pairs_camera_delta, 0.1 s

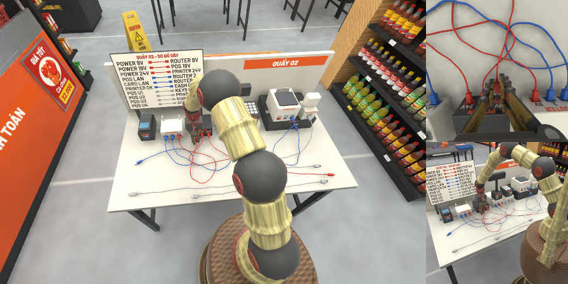R -101 -12 1094, 0 57 82, -99 9 -6, 12. Base. Camera 1734, 0 -58 -82

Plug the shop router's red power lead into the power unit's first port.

position x=-1 y=-2 z=+3 grip=-12 | base forward=+0 left=+0 turn_left=+0.0
